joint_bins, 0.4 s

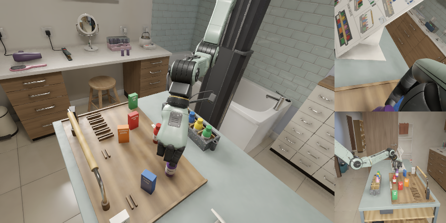R joints -26 33 71 8 -67 -13, 698 348 98, 0 0 -100, 79 62 0, 7, tips 19 36 148, 21 73 150, 8 52 82, -14 49 72. Torso joints 774. Base. Camera 966 550 527, -57 -55 -61, -75 65 12

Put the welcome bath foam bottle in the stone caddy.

130 120 151 128 112 128 0 128 128 128 128 128 128 128 129 125 128 129 125 128 128 128 128
